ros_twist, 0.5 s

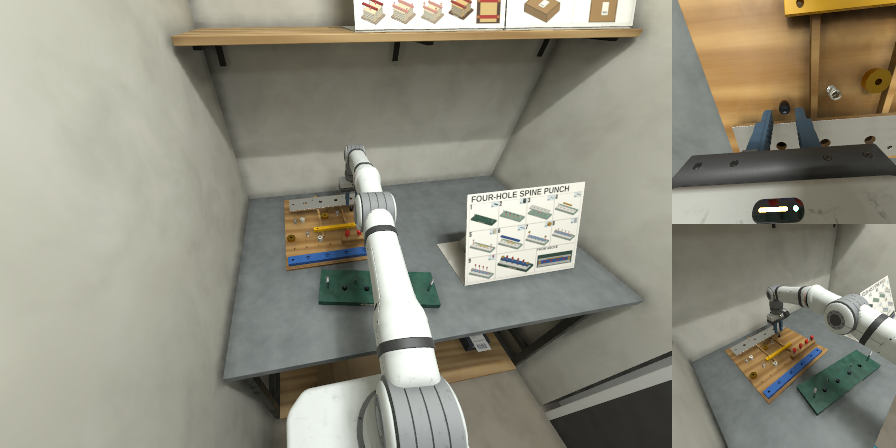R 824 -78 58, 2 0 -100, 0 100 0, 28. Base. Camera 6 136 692, 73 -13 -67, -17 -98 0

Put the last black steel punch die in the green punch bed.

twist: {linear: {x: 0.000, y: 0.001, z: -0.046}, angular: {x: 0.00, y: 0.00, z: 0.00}}
gripper: {position: 0.028}
cmd_vel: {linear: {x: 0.000, y: 0.000}, angular: {z: 0.000}}
